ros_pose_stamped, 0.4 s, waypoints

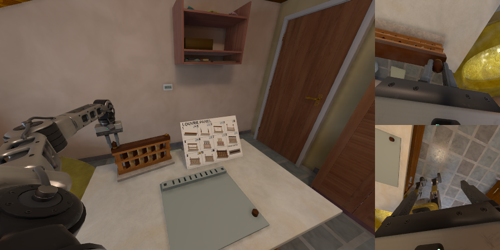R 320 -220 411, 0 0 -100, 0 -100 0, 110. L 301 711 215, 0 0 -100, -91 41 0, 24. Base. Head 39 25. Camera 112 58 588, 70 57 -42, 63 -78 0
right_pose: {position: {x: 0.3201, y: -0.2199, z: 0.4113}, orientation: {x: -1.000, y: 0.000, z: 0.000, w: 0.001}}
right_gripper: {position: 0.1100}
left_pose: {position: {x: 0.3009, y: 0.7107, z: 0.2151}, orientation: {x: 0.542, y: -0.840, z: 0.000, w: 0.001}}
left_gripper: {position: 0.0237}
base: {forward: 0.0000, left: 0.0000, turn_left: 0.000}
head: {pan: 0.681, tilt: 0.435}

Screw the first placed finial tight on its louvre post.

left_pose: {position: {x: 0.3009, y: 0.7106, z: 0.2151}, orientation: {x: 0.543, y: -0.840, z: 0.000, w: 0.000}}
left_gripper: {position: 0.0347}
